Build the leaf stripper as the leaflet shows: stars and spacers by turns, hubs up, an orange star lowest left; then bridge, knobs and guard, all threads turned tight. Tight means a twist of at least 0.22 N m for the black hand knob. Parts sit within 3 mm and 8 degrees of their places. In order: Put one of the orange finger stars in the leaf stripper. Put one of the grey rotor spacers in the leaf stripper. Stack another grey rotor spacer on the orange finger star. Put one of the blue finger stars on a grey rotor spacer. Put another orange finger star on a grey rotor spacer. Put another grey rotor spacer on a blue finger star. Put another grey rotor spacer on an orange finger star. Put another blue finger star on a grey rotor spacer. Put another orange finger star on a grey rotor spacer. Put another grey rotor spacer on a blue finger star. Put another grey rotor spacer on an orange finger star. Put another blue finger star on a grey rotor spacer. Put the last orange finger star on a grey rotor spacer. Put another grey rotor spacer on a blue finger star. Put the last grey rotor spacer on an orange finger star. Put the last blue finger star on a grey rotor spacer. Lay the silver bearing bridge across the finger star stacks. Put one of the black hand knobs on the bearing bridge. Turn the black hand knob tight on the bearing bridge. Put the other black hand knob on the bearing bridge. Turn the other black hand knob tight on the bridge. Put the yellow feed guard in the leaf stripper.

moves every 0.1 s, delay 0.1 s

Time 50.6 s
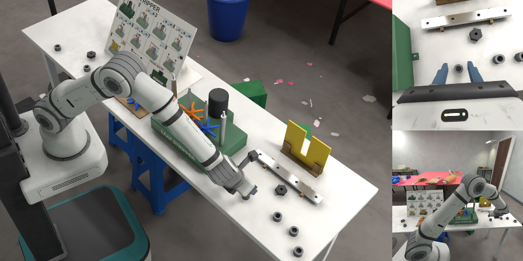C548 R541796460542584535564500423046e452689473

R501520500
R499515500
R500510500
hold
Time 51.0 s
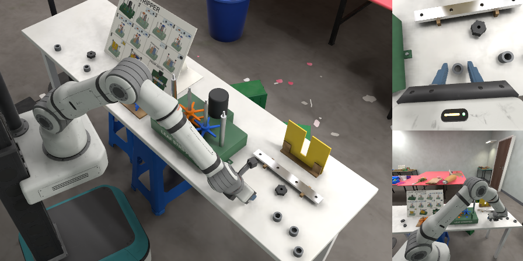C548 R541804460542584535564500423046e456693472

hold
R500499500500500500471
hold
hold
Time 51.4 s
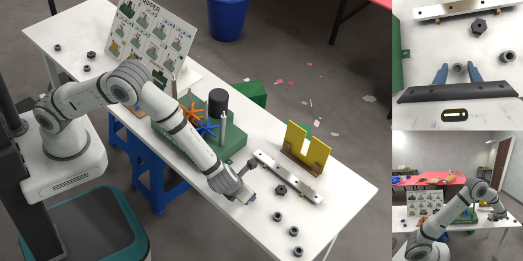C548 R542805460542584535564500423046e456693472

hold
hold
hold
hold
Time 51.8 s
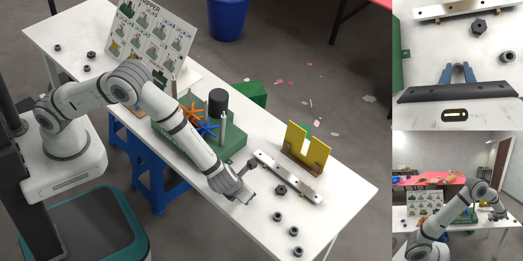C548 R542805460542584535564500423026e456693472

hold
R499490500
R496478502
R488462508500499500500
R478453515
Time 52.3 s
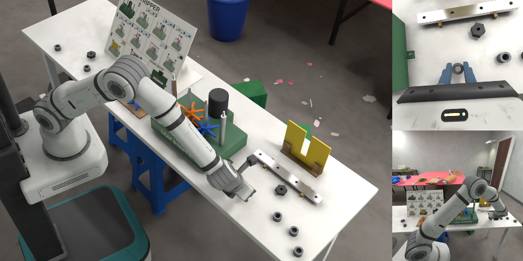C548 R540799460542584535564500423026e454691473

R470447522
R467446528
R466447532501501501500
R466449536501502501500
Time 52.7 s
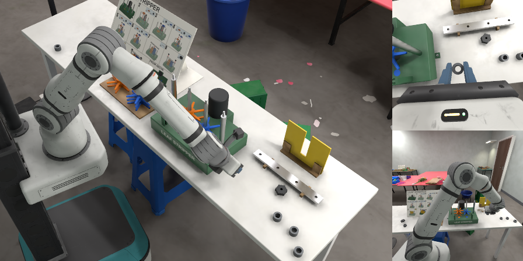C548 R528777470542584535564499423026e439675481

R466451540500503500500
R469454544500503500500
R472458549
R476462554501499501500
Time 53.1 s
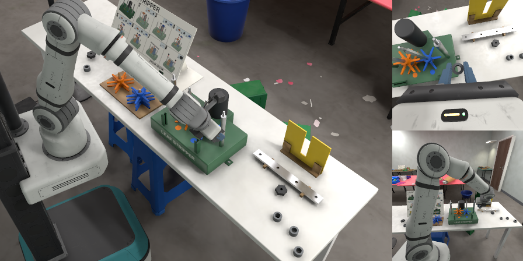C548 R515758487544584533561499421026e417662494

R482469559500496501500
R489477559500493500500
R496488549501493500500
R500495535501494500500
